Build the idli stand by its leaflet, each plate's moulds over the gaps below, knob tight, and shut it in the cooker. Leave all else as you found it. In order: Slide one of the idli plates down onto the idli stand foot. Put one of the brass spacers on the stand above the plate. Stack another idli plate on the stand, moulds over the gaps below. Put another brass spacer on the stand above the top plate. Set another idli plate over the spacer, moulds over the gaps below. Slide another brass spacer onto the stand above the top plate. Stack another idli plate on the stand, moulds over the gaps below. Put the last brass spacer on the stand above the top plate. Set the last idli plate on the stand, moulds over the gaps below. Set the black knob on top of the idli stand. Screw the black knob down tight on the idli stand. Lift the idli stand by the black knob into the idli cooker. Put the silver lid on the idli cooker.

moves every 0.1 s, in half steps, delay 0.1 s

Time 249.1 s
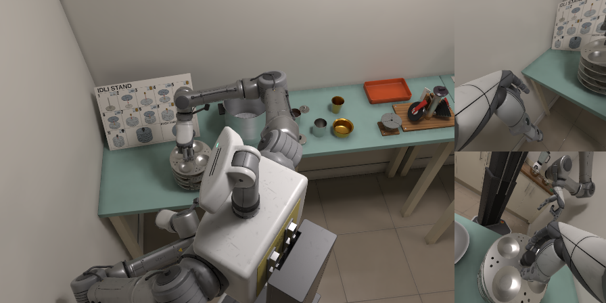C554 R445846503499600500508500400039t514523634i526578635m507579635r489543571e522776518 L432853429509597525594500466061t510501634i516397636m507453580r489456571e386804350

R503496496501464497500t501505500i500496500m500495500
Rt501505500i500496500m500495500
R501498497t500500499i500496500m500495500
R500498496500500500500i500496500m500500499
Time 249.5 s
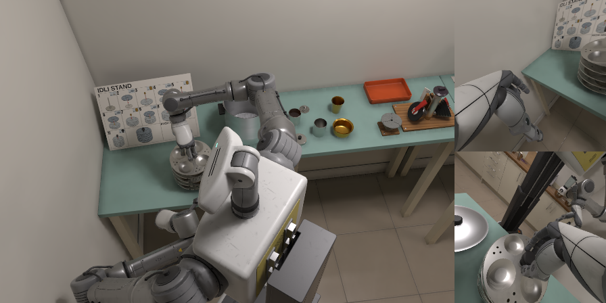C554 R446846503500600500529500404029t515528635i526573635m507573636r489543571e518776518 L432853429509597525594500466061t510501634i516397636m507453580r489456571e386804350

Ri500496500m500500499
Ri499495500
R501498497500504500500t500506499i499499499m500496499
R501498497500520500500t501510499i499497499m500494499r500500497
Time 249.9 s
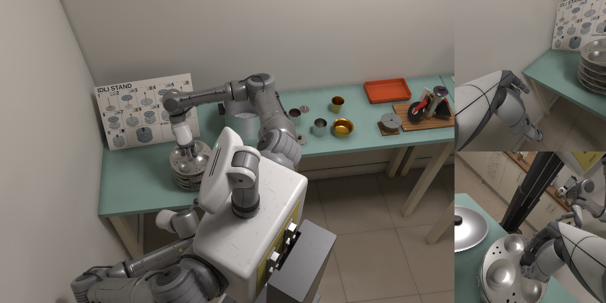C554 R445846502500600500529500404029t515526634i526570636m507573635r489543571e518776518 L432853429509597525594500466061t510501634i516397636m507453580r489456571e386804350

R501498497500542500500t501513497i499496498m500493498
R501498497500572500500t501511498i499495499r500500497
R501498497501594502500t501512497i499494498r500500497
R501498497501604502500t500511498r500500497e591484500
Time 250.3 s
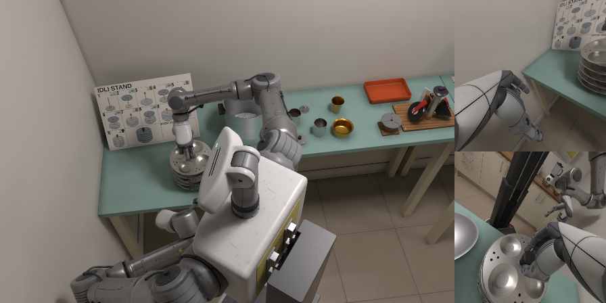C554 R445846503501600500493500400027t515528634i526571635m507572635r489543568e530776518 L432853429509597525594500466061t510501634i516397636m507453580r489456571e386804350

R501498497501606502500t501513497m500493498r500500497
R501498497501606502500t501514496i499493498m499492497r500501497
R501500497501606502500t501515496r500501497
R501500497501604502500t501515496r500501497
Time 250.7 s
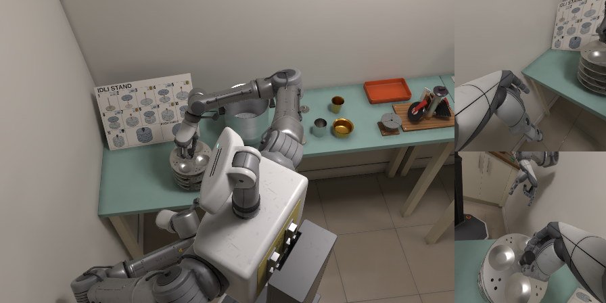C554 R445846502501600501427501431026t515529634i526571635m507572635r489544564e547771517 L432853429509596525594500466061t510501634i516397636m507453580r489456571e386804350

R500498496501602502500t500514496i498492498r500501498e562546467
R498498496501602502500t500514496
R498498496502604504500t500515496r500502499
R498498496504606503500t500515496
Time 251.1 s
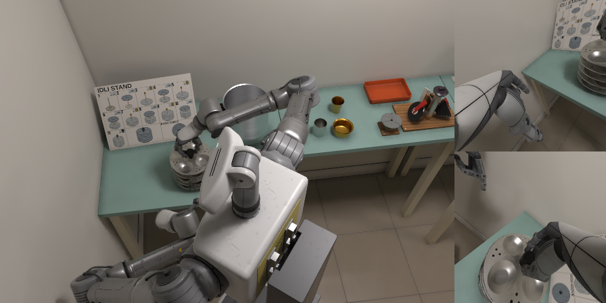C554 R445846502501600499400501496026t515529634i525570635m506571635r489545561e557785508 L432853429509597525594500466061t510501634i516397636m507453580r489456571e386803350

R499498498503608501500t500515496i499493498
R499498498503608501500t500515496
R499498498504606498500t500512497i499494499m500494498
R499498498504590498500t500505499i500498499m500498499
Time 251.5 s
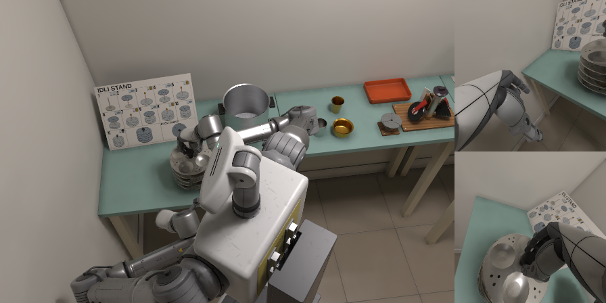C554 R445846502499600499424500565026t515529634i526570635m506571635r489547560e550810495 L432853429509597525594500466061t510501634i516397636m507453580r489456571e386803350

R499498498504568498500t500499500i500501500m500501500
R501498497502538499500
R501498497502512499500i500501500m500501500
R501498497501484497500t500499500i500501500m500501500
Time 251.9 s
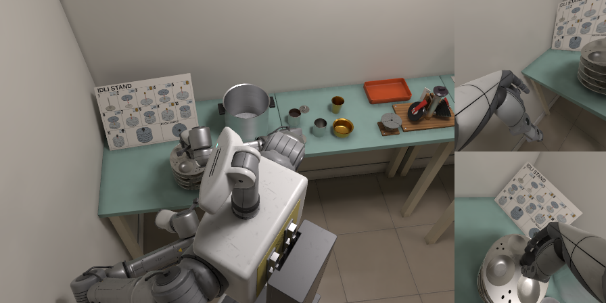C554 R445846503499600499455500590029t515527634i526571635m506573635r489547560e543818489 L432853429509597525594500466061t510501634i516397636m507453580r489456571e386803350

R501498497501460497500t500498500i500503500m500503500
R501498497502432499500t499495500i500507500m500506500r500499503
R503498496500408500500r500497506e571412559
R505498496500396500500r500497507
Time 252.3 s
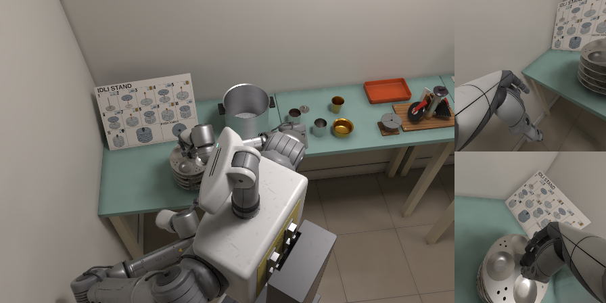C554 R445846502501600500429500570037t514523634i526576635m506577635r489546562e552807496 L432853429509596525594500466061t510501634i516397636m507453580r489456571e386804350

R504496498498394501500t500499500i500502500m501501500r500498507
R501496497496392502500m501501500
R501494497496392502500r500500503
R500494500499396503500
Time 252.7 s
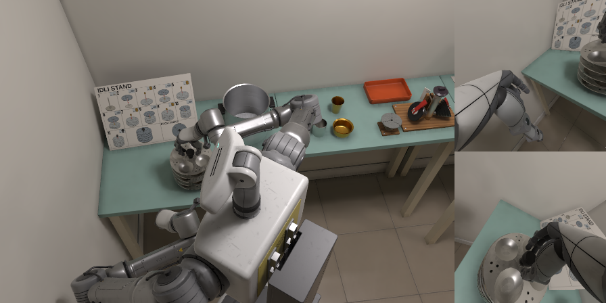C554 R445847502502600501400502502042t514521634i526579635m507579635r489543570e556782510 L433853429509597525594500466061t510501634i516397636m507453580r489456571e386804350

R502496504499400503500
R501496502498400501500e432448534
R502494499497396499500
R499494494497392499500
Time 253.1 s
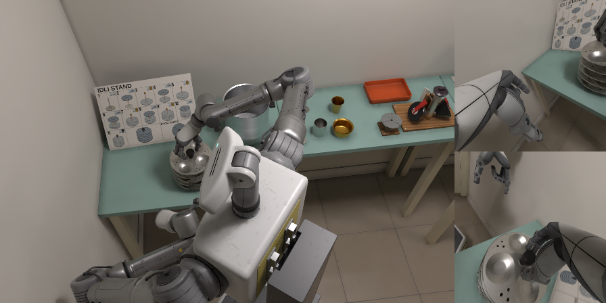C554 R445847503500600502423501436042t514521634i526579635m507580635r489543571e544769518 L432853429509597525594500466061t510501634i516397636m507453580r489456571e386804350

R499494494497390499500
R499494494497390499500
R500496496499394498500t500501500
R500496496499410498500t501504500i500497500m500496500
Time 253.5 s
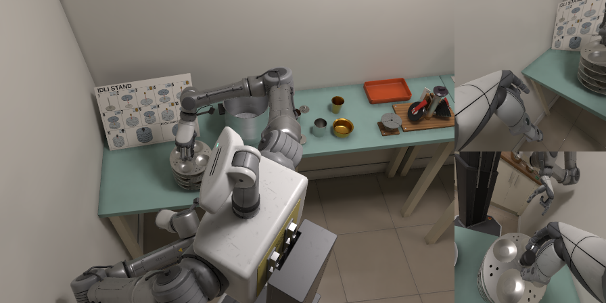C554 R445846503499600500487500401042t514521634i526579635m507580635r489543571e526773519 L432853429509597525594500466061t510501634i516397636m507453580r489456571e386804350

R500496496501430497500i500496500
R500496496501458497500t501504500m500496500
R501498497501482497500t501503500i500496500m500496500
Rt500503500i500496500m500496500
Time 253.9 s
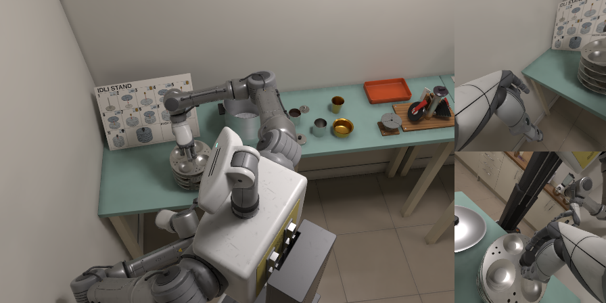C554 R445846503499600500528500404035t514525634i526576635m507576635r489543571e518775518 L432853429509597525594500466061t510501634i516397636m507453580r489456571e386804350

Rt500503500m500496500
Rt500503500i500496500m500496500
Rt500501500i499500500m500499500
R501498497500502500500t500508498i499497499m500497498r500500498
R501498497500516500500t501514496i499494498m499494497r500500497
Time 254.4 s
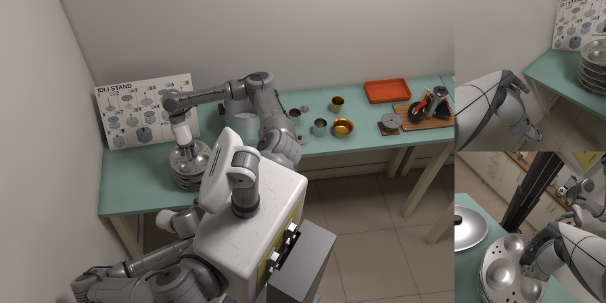C554 R445846503500600500529500404029t515527634i526573635m507572635r489543571e517775518 L432853429509597525594500466061t510501634i516397636m507453580r489456571e386804350

R501498497500538500500t501516496i499493498m499493497r500500497
R501498497500566500500t501516496i499492498m500492498r500500497e551490504
R501498497501590502500t501515496r500500497
R501496497501602502500t501515496r500500497
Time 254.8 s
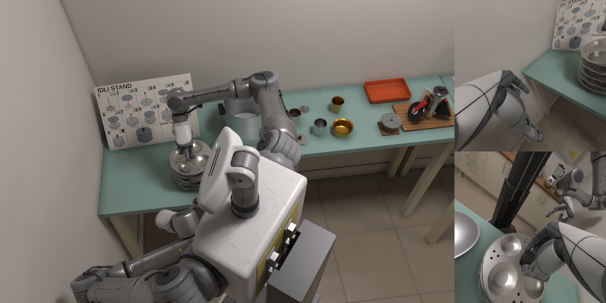C554 R445846503501600500497500400026t515529634i526572635m507572635r489544567e528773519 L432853429509597525594500466061t510501634i516397636m507453580r489456571e386804350

R502498499501606502500t501515496r500501497
R502498499501606502500t501515496r500501497
R501498502501608502500t500515496r500501497
R502500499501604502500t500515496e575510481
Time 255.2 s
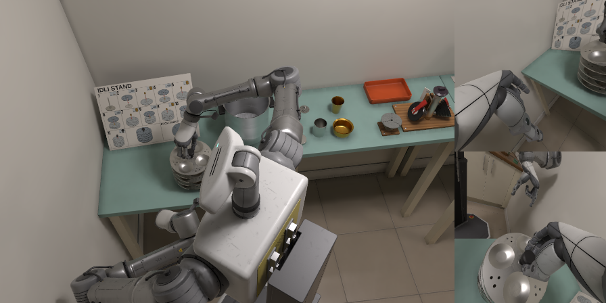C554 R445846503501600501430501429026t515529634i526572635m507572635r489544563e545769518 L432853429509596525594500466061t510501634i516397636m507453580r489456571e386804349

R501498497501602502500t500515496r500501498e568554466
R501498497501602502500t500515496
R501498497502604504500t500515496r500501499
R501498497504606503500t500515496r500501499
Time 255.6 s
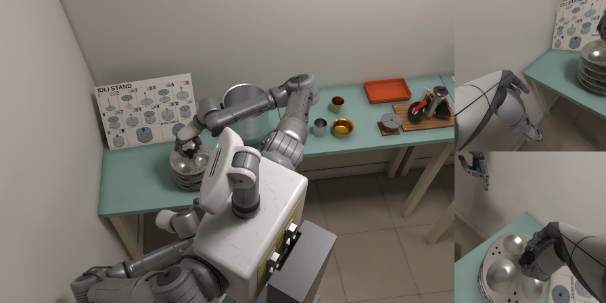C554 R445846503502600499400501493026t515529634i526572635m507571635r489546561e557783509 L432853429509597525594500466061t510501634i516397636m507453580r489456571e386804350

R501498497503608501500t500515496
R500498500503608501500t500515496
R502498499504608500500t500514497i499493499m499493498
R502498499504594498500t500506499i500497500m500497499
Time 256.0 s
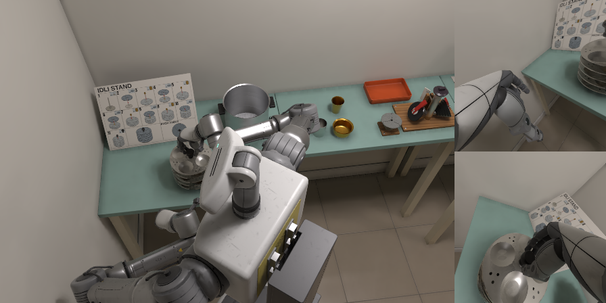C554 R445846503500600499422500562026t515529634i526572635m507571635r489546560e552808496 L432853429509597525594500466061t510501634i516397636m507453580r489456571e386804350

R501498497502572499500t500499500i500500499m501500500
R501498497501544497500i500501500m500501500
R503498496
R503498496503490496500t500500499i500501500m500501500
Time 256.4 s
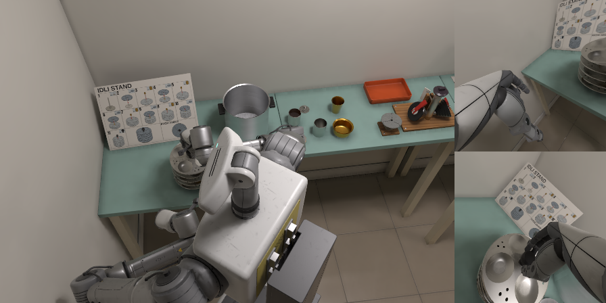C554 R445846503500600499456501590030t515527634i526573635m507573635r489546560e543817489 L432853429509597525594500466061t510501634i516397636m507453580r489456571e386804350

R500498496502464499500t500499500i500502500m500502500
R501498497500436500500t499495500i500506500m500506500r500499502
R501498497500412500500m500506500r500499505
R501498497500398500500r500498508e563392565
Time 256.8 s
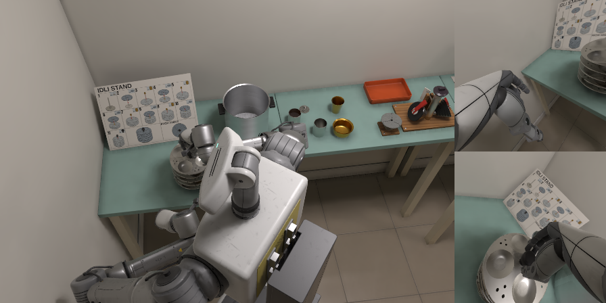C554 R445846503501600500437501578034t515526634i526576635m507575635r489546560e548812493 L432853429509596525594500466061t510501634i516397636m507453580r489456571e386804350

R501496497499394503500r500498507
R501496497498394501500r500499505
R499496498498394501500r500499503
R499496498496396502500r500500502
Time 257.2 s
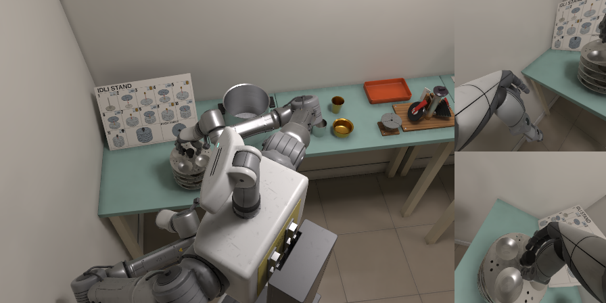C554 R445847503501600501401501516041t514522634i526580635m507580635r489544569e557789506 L433853429509597525594500466061t510501634i516397636m507453580r489456571e386803350

R500494500496400502500
R501494502498402501500r500500501
R502494499498398501500
R499494494498394501500
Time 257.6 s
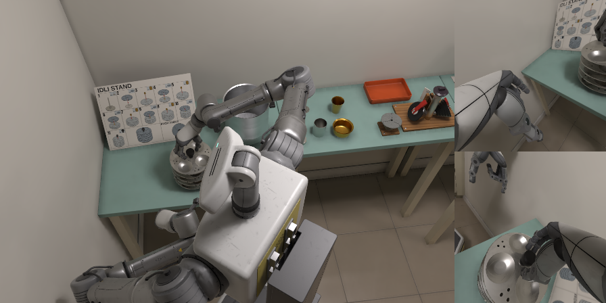C554 R445847503501600502420501440041t514522634i526580635m507580635r489543571e545767518 L432853429509597525594500466061t510501634i516397636m507453580r489456571e386803350

R498492492497392499500
R499494494497392499500
R499496494497392499500
R499496494499404498500t500502500i500497500m499496500
